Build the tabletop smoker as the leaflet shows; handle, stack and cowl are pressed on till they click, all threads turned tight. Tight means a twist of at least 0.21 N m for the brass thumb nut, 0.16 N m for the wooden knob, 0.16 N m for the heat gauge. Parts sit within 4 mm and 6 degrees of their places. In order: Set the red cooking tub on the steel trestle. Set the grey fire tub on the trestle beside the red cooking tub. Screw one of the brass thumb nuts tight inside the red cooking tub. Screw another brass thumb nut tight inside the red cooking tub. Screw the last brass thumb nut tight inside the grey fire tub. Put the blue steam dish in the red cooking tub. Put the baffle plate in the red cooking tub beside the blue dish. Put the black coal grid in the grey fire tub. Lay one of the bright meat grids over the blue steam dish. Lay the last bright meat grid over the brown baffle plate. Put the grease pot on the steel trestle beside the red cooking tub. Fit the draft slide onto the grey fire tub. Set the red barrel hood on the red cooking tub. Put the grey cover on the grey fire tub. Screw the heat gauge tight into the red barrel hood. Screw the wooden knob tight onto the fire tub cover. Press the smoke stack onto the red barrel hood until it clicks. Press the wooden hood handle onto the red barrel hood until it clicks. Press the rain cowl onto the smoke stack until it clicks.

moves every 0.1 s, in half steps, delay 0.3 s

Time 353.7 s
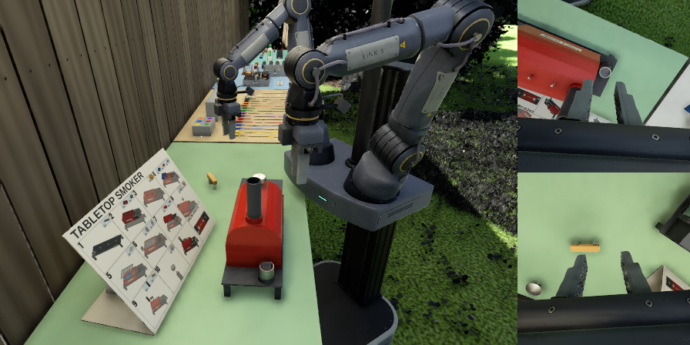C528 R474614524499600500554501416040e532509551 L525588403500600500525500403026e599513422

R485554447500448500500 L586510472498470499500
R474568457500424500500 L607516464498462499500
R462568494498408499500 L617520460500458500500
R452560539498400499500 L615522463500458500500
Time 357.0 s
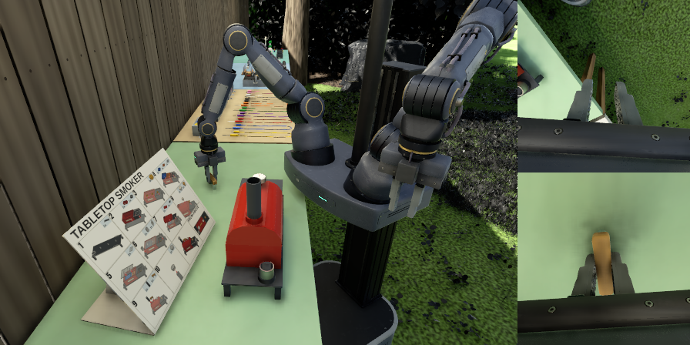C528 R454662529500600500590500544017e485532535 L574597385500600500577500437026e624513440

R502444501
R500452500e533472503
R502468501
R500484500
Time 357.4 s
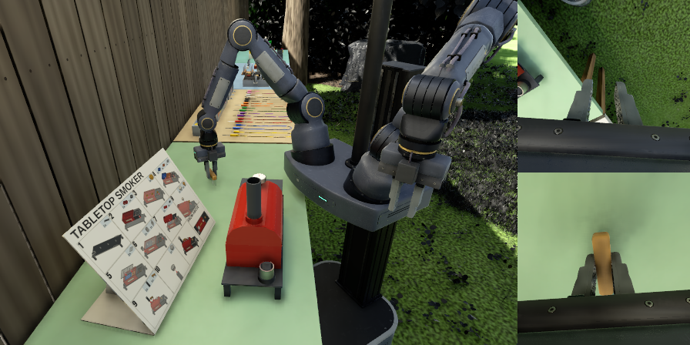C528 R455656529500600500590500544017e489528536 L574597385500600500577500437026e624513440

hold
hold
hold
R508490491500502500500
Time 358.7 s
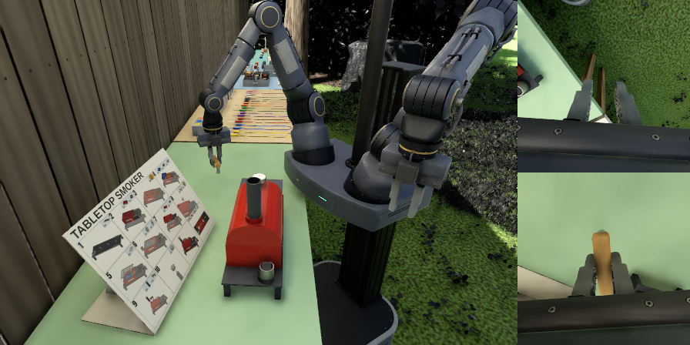C528 R463633511500600501594500535017e509515534 L574597385500600500577500437026e624513440

R548436403500516500500e534492469
R548444398500516500500
R551452398498516499500
R552460396498518499500
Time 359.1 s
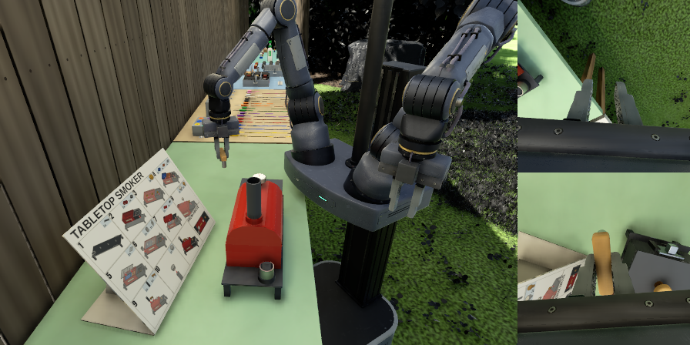C528 R472617491500600501597500525017e519511533 L574597385500600500577500437026e624513440

R553468390498518499500
R552478392500518500500
R554484388500518500500e528518421
R555490391498516499500e529522420
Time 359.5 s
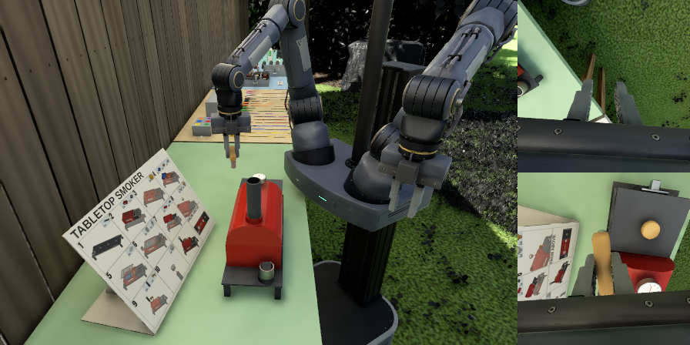C528 R483606468500600501599500512017e524511524 L574597385500600500577500437026e624513440

R547498405498514499500
R540504421497514501500
R523516453
R511522481500504500500
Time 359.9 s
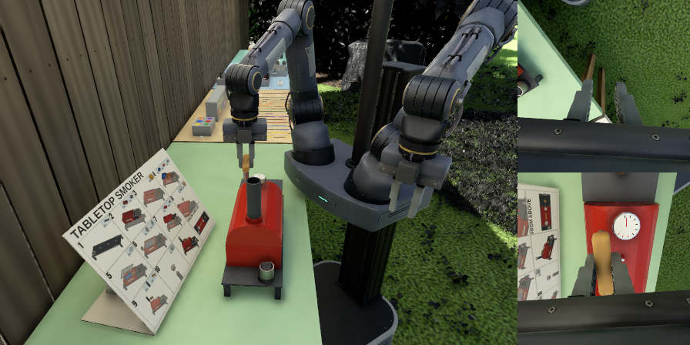C528 R496602441500600501600500498017e531516503 L574597384500600500577500437026e624513440

R502516497
hold
hold
hold
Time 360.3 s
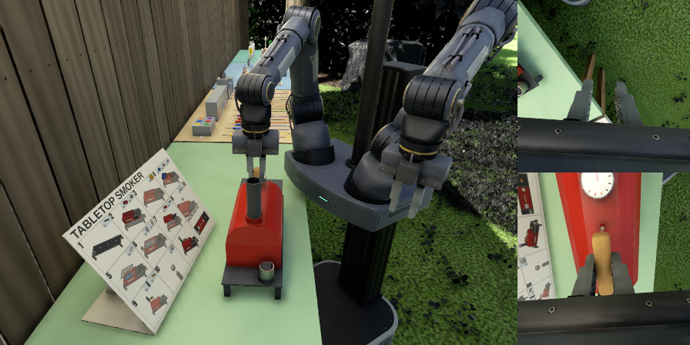C528 R500606431500600501600500492017e532519497 L574597384500600500577500437026e624513440

hold
R500498504
R500498507
R500498507
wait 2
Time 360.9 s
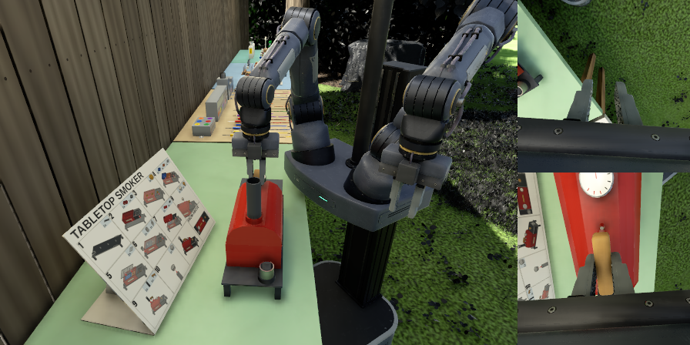C528 R500606431500600501600500492017e532519497 L574597384500600500577500437026e624513440

R500510504
R500520507
R500524507
R501522505
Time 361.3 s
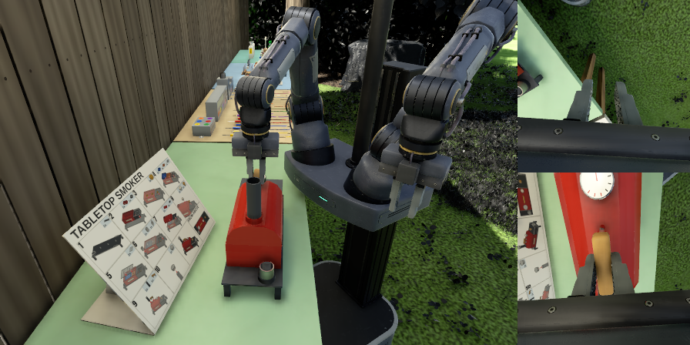C528 R500606432500600501600500492017e532519497 L574597384500600500577500437026e624513440

R501520503
R501518503
R501516503
R501512503
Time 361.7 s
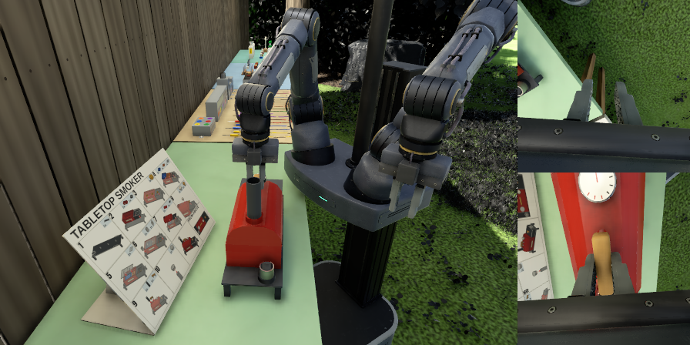C528 R500611432500600501600500492017e531520496 L574597384500600500577500437026e624513440

R501506503
hold
hold
R501510503
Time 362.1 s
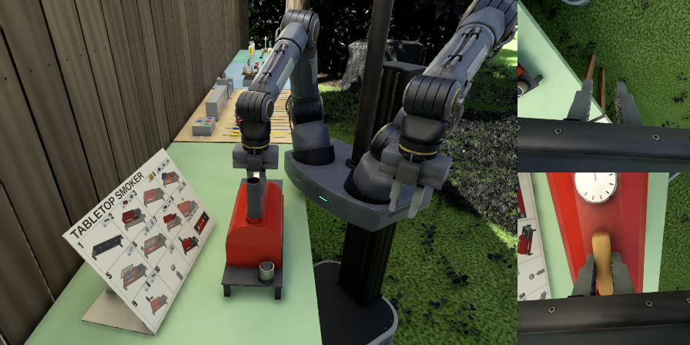C528 R500615432500600501600500492017e531521494 L574597384500600500577500437026e624513440

R501518503
R501524503
R500532504
hold
R500532504
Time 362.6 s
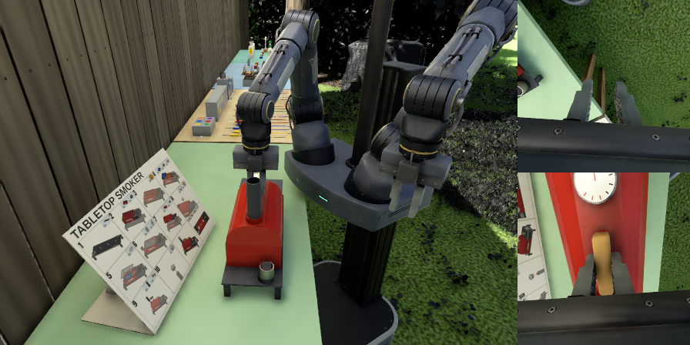C528 R500615432500600501600500492017e530521494 L574597385500600500577500437026e624512440

hold
hold
R500522504
R500512504
R500506504
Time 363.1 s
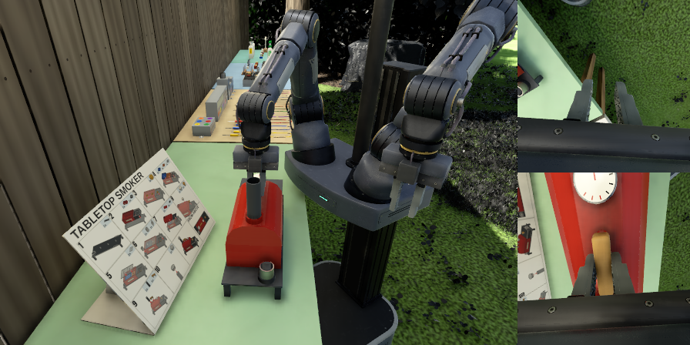C528 R500616432500600500600500492017e530521494 L575597385500600500577500437026e624512440

R500500504
R500498504
R500496504
R500494504
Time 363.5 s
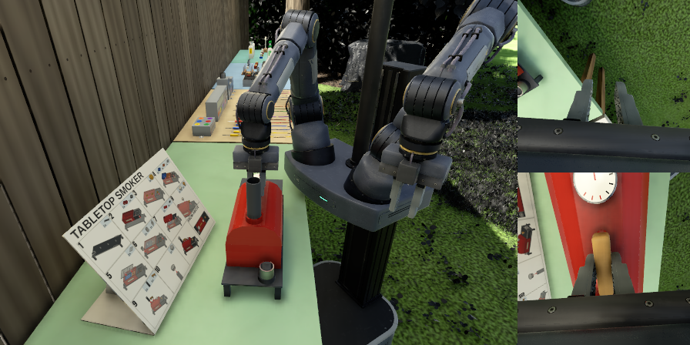C528 R500616432500600500600500492017e530521495 L574597384500600500577500437026e624513440

hold
hold
R501496503501500498512
hold
hold
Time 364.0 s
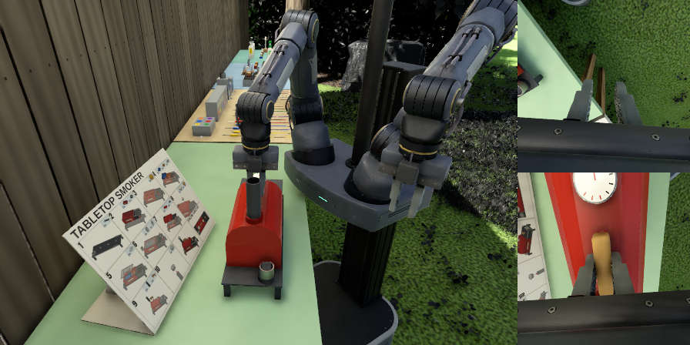C528 R500616432500600500600500492017e530521495 L574597384500600500577500437026e624513440

hold
hold
hold
R501498505
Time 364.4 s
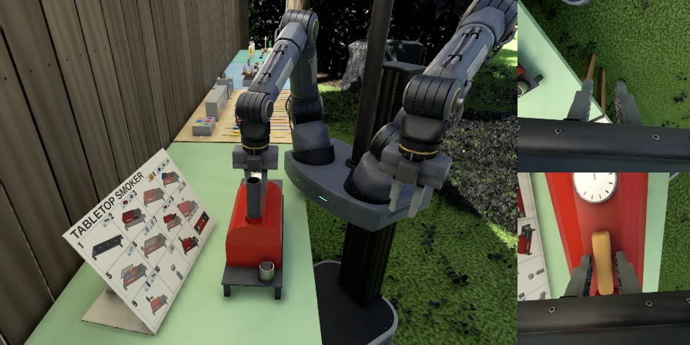C528 R500615432500600501600500492029e530521495 L574597384500600500577500437026e624513440

R501484505
R499466506500500500540
R490448522500504500540
R477446542500510500540e505478538
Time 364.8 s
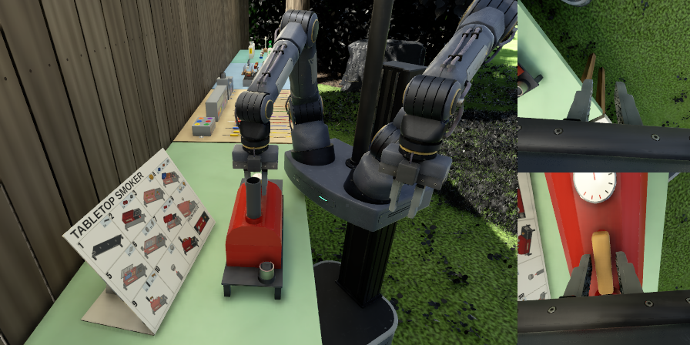C528 R500614432501600501600499492029e530521495 L574597384500600500577500437026e624513440

R458464571499518502540
R447492594500524500540
R438514605500528500529
R434524608500528500500
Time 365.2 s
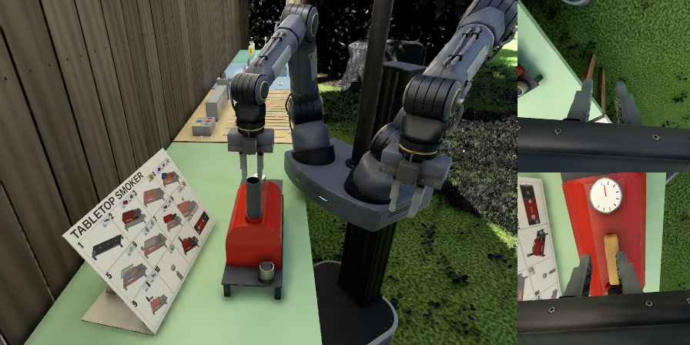C528 R496605438501600501599500487035e531517501 L574597384500600500577500437026e624513440

R434528608500528500500
R433530609502528501500e479494539
R434530605501526503500e480498530
R431530601499526502500e474502524
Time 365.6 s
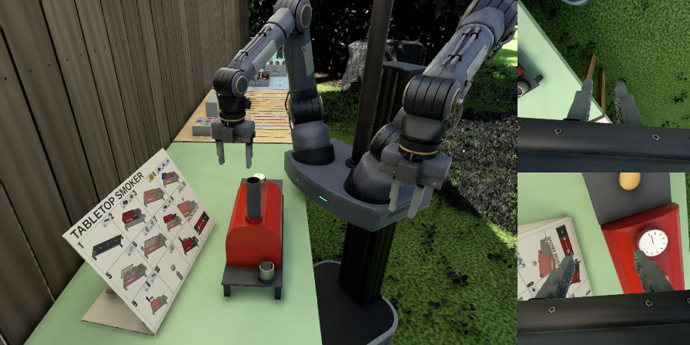C528 R483608460501600500594499467072e527513513 L574597385500600500577500437026e624513440

R427530601500526500500
R425532600500526500500
R424532594500526500500
R423532591502524501500
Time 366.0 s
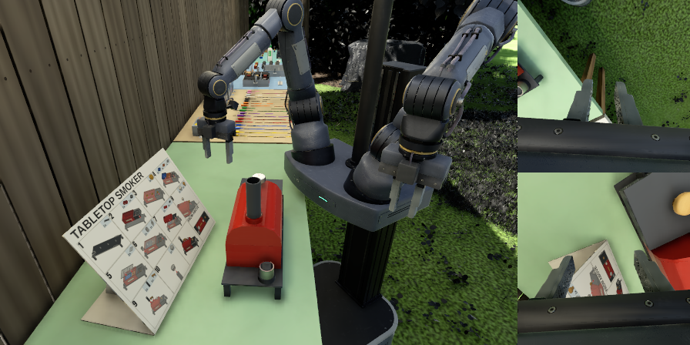C528 R465616486501600500585500447072e519513521 L574597385500600500577500437026e624513440

R418534591501524503500
R418534588499524502500
R416534587500524500500
R413536588500522500500e430544501
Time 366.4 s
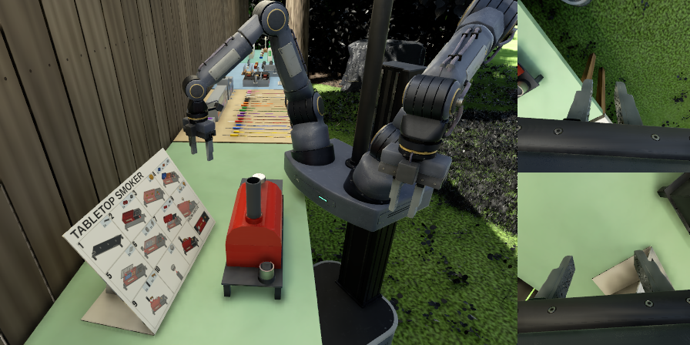C528 R451622503501600500575500433072e511516523 L574597385500600500577500437026e624513440

R415536585499522502500
R413536585501522503500
R415534582501522503500
R416536580499522502500
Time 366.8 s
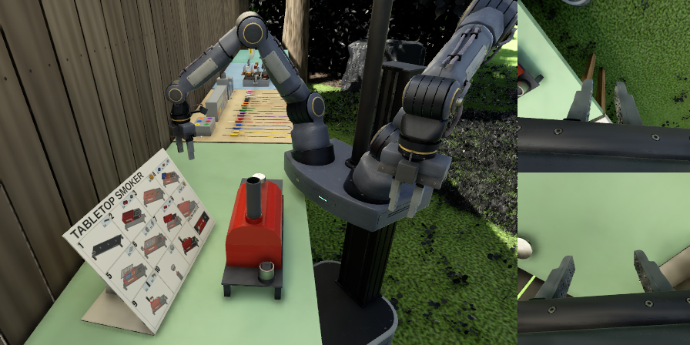C528 R432630522501600500562499421072e497524524 L574597385500600500577500437026e624513440

R412540583499522502500
R417544579500520500500
R436560562500516500500
R454574543501512503500
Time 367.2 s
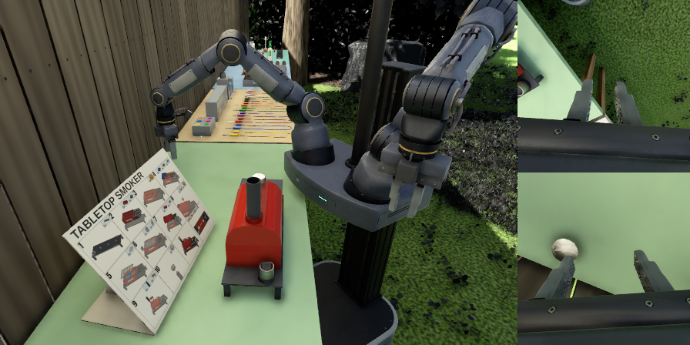C528 R410640543500600500546499411072e477542530 L574597385500600500577500437026e624513440

R476564521501506503500
R492542505e485534498
R501518498e495514492
hold
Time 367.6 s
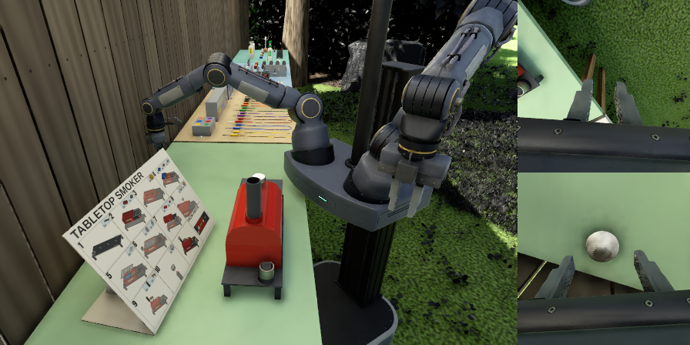C528 R400654553501600500537500407072e467559536 L574597385500600500577500437026e624513440

hold
hold
hold
hold
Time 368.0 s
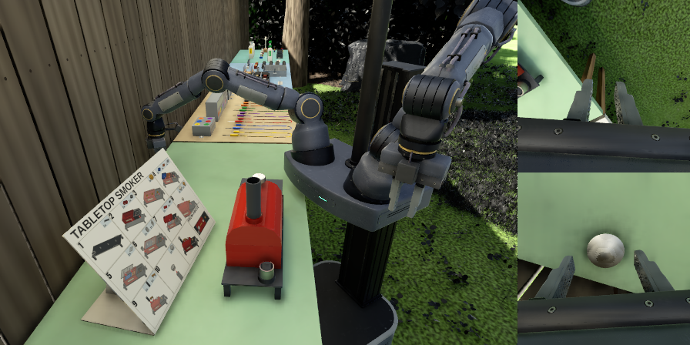C528 R399656553500600500537500407072e466561535 L574597385500600500577500437026e624513440

R502498497
hold
R504498498
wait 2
R502510501500502500500
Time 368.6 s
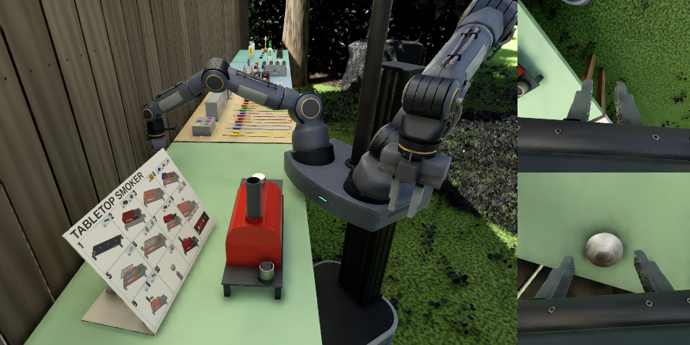C528 R399656553500600500538500407072e466560535 L574597385500600500577500437026e624513440

R502522501
R502530501
R502532501
R502530501
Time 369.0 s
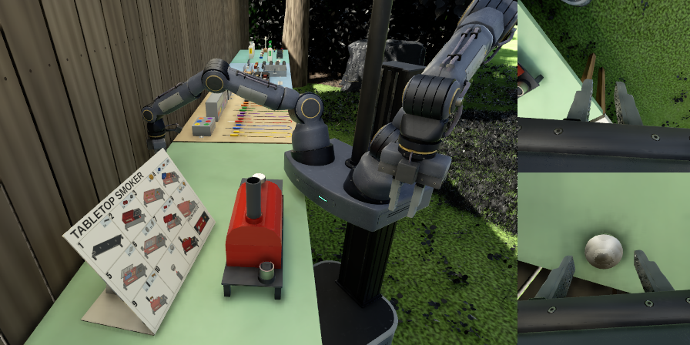C528 R400658552500600500537500407072e466561535 L574597385500600500577500437026e624513440

R503524499
R501512498
hold
hold
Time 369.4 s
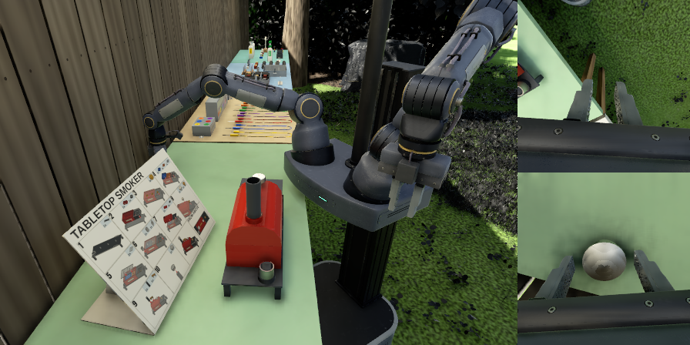C528 R400665553500600500537500407072e464565535 L574597385500600500577500437026e624513440

R502498501499500502469
hold
hold
hold
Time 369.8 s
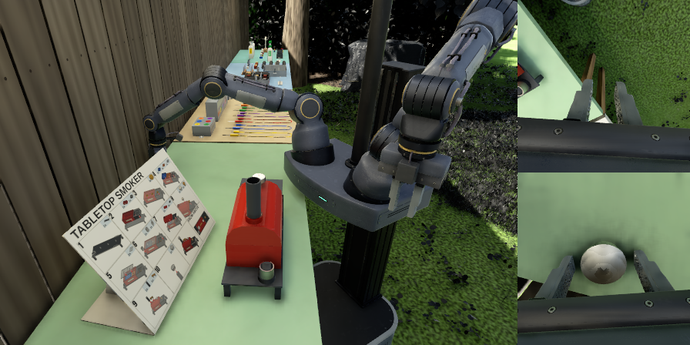C528 R400666552500600500537500407072e464566535 L574597385500600500577500437026e624513440

hold
hold
hold
hold
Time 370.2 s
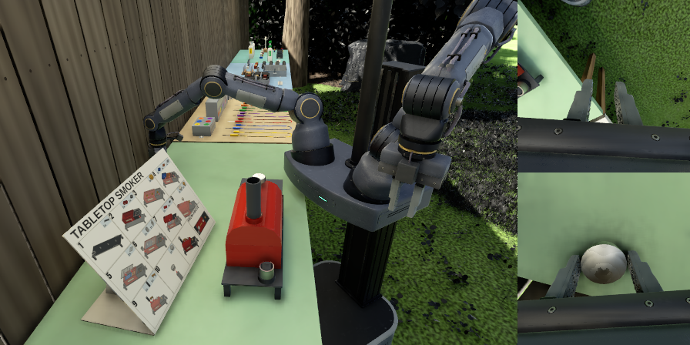C528 R400666552500600500537500407051e464566535 L574597385500600500577500437026e624513440

hold
R503488499
R503474499
R502456501
R502442501
R503450499
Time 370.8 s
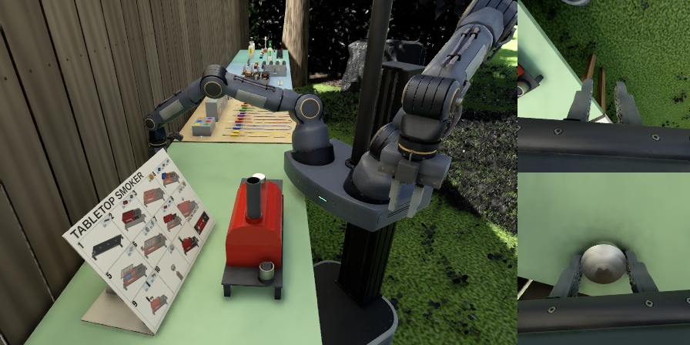C528 R400665552500600500537500407050e464565535 L574597385500600500577500437026e624513440

R502466501
R502484501
hold
hold
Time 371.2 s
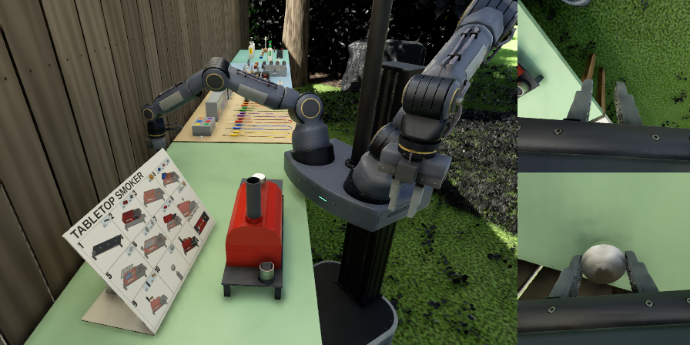C528 R400655552499600500537500407050e467559535 L574597385500600500577500437026e624513440

hold
R512492488500496500500
R523484472500494500500
R540468444500488500500
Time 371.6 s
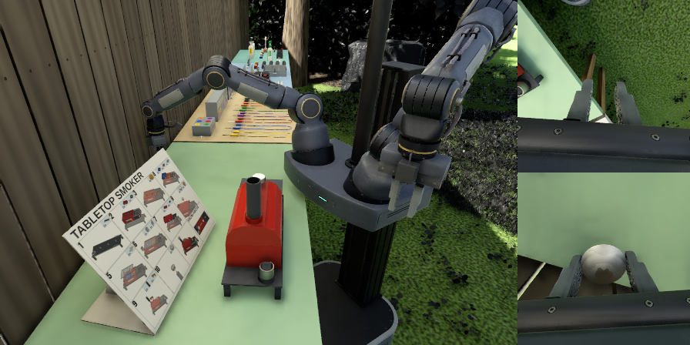C528 R400654552500600500537500407050e467558535 L574597385500600500577500437026e624513440

R557456422500482500500e542432453
R567450410501478498500
R572448401501478498500
R571448403500478500500
